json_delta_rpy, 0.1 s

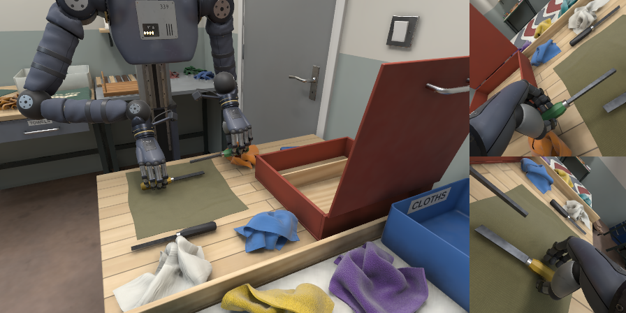R 375 -93 822, 0 0 -100, 100 7 0, 39, tips 15 20 124, 21 74 126, 4 74 125, -12 75 122, -27 75 109. L 392 149 888, 0 0 -100, -100 -1 0, 17, tips 14 -30 124, 21 -63 125, 4 -62 125, -12 -62 122, -28 -60 109. Base. Camera 1165 -195 1304, -81 37 -46, 41 91 1

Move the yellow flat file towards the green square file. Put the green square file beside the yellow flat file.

{"left": {"grip": 0.02}}
